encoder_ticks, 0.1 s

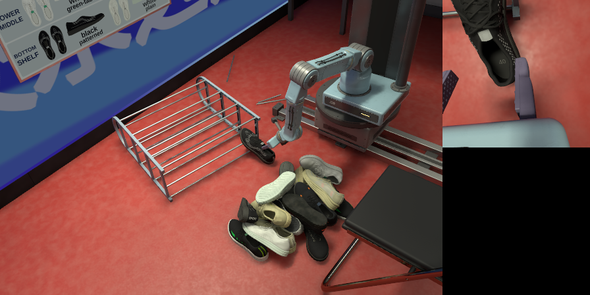R joints 7 71 -7 111 -99 44 -16, 445 -224 154, -15 -68 -71, -99 13 9, 72. Torso joints 9. Base. Camera 1730 758 1593, -50 -55 -67, -66 74 -10
2125,2859,1969,3308,916,2547,1862,72,9,0,0,2048

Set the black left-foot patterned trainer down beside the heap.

2145,2864,1957,3330,791,2486,1968,72,9,0,0,2048
